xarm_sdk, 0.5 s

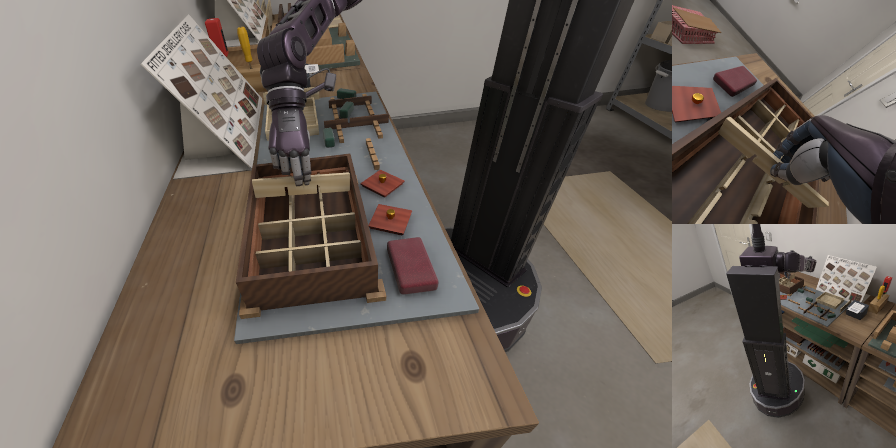R 618 -40 971, 4 -3 -100, 52 85 0, 2, tips 12 32 105, 20 46 105, 6 46 106, -8 35 52, -18 34 47. Base. Camera 858 411 1319, -41 -61 -68, -79 61 -7
arm.set_servo_cartesian([617.8, -40.1, 970.7, -179.9, 2.9, 148.7])
arm.set_gripper_position(20)
arm.move_thumb(12.2, 31.6, 105.2)
arm.move_index(19.6, 46.2, 105.1)
arm.move_middle(5.7, 45.8, 105.7)
arm.move_ring(-8.3, 34.8, 51.6)
arm.move_little(-17.6, 33.7, 47.0)
base.move(0.0, 0.0, 0.0)

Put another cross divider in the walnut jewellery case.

arm.set_servo_cartesian([615.9, -38.8, 952.9, -179.7, 2.9, 148.6])
arm.set_gripper_position(2)
arm.move_thumb(11.9, 36.6, 103.8)
arm.move_index(19.5, 44.1, 104.3)
arm.move_middle(5.3, 43.6, 104.4)
arm.move_ring(-8.4, 34.9, 51.3)
arm.move_little(-17.6, 33.2, 47.4)
base.move(0.0, -0.1, 0.0)
